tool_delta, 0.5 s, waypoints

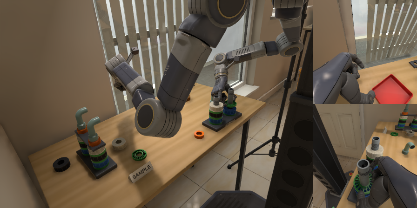R 302 466 826, 39 79 -47, -76 -1 -65, 32, tips 16 15 110, 16 78 110, 6 45 63, -11 43 56, -22 42 51. L -134 354 861, 44 80 40, 67 0 -74, 43, tips 16 -7 120, 15 -86 120, 6 -43 74, -10 -40 66, -22 -39 59. Base. Camera 534, -4 46 89, 100 9 0

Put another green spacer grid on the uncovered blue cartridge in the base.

R490499509500500500506t499496507i500505508m500499500r500500500l501499501 L455507391514500481499t500500500i500500500m500500500r500500500l500500500 B500500500
